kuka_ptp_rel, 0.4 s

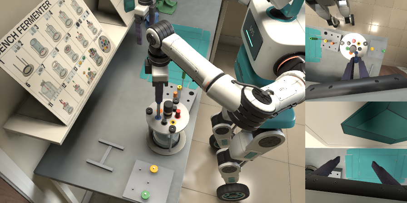R joints 103 37 -97 76 -80 94 -119, 550 -240 232, 0 0 -100, -39 -92 0, 128. L joints 114 41 -97 88 -71 99 50, 487 219 306, -1 -1 -100, -4 100 -1, 16. Torso joints 385. Base. Camera 501 791 973, 1 -63 -77, -100 -2 0

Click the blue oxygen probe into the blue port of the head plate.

R: PTP_REL {A1 0.01, A2 0.08, A3 0.01, A4 0.10, A5 0.00, A6 -0.01, A7 0.02}
L: PTP_REL {A1 -5.58, A2 1.87, A3 -1.93, A4 4.46, A5 -4.33, A6 -6.27, A7 1.51}
L: GRIP(7.2)
